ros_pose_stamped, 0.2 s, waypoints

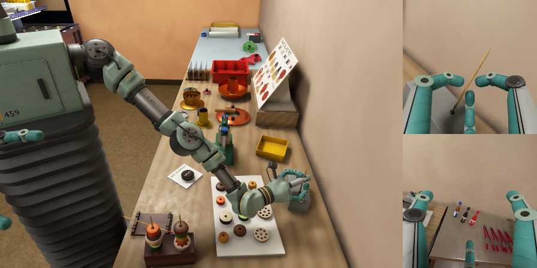R 500 -5 506, 63 77 -7, 76 -63 -14, 142, tips 0 -82 147, 71 41 147, -71 41 147. L 497 739 129, 12 99 9, 51 -14 85, 24, tips 0 19 132, 17 -10 132, -17 -10 132. Base. Camera 886 129 764, -73 38 -57, 47 88 -2
right_pose: {position: {x: 0.5001, y: -0.0054, z: 0.5058}, orientation: {x: -0.681, y: -0.269, z: -0.593, w: 0.334}}
right_gripper: {position: 0.1421}
right_thumb: {thumb_x: 0.0000, thumb_y: -0.0818, thumb_z: 0.1467}
right_index: {index_x: 0.0707, index_y: 0.0408, index_z: 0.1467}
right_middle: {middle_x: -0.0707, middle_y: 0.0408, middle_z: 0.1467}
left_pose: {position: {x: 0.4969, y: 0.7385, z: 0.1292}, orientation: {x: -0.225, y: -0.637, z: -0.720, w: 0.158}}
left_gripper: {position: 0.0236}
left_thumb: {thumb_x: 0.0000, thumb_y: 0.0193, thumb_z: 0.1323}
left_index: {index_x: 0.0174, index_y: -0.0100, index_z: 0.1321}
left_middle: {middle_x: -0.0173, middle_y: -0.0100, middle_z: 0.1325}
base: {forward: 0.0000, left: 0.0000, turn_left: 0.000}

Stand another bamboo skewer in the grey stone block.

right_pose: {position: {x: 0.5002, y: -0.0054, z: 0.5058}, orientation: {x: -0.681, y: -0.269, z: -0.594, w: 0.334}}
left_pose: {position: {x: 0.4943, y: 0.7208, z: 0.1321}, orientation: {x: -0.226, y: -0.637, z: -0.720, w: 0.157}}
left_gripper: {position: 0.0184}
left_thumb: {thumb_x: 0.0000, thumb_y: 0.0182, thumb_z: 0.1323}
left_index: {index_x: 0.0164, index_y: -0.0100, index_z: 0.1321}
left_middle: {middle_x: -0.0163, middle_y: -0.0090, middle_z: 0.1325}
base: {forward: 0.0000, left: -0.0002, turn_left: 0.000}
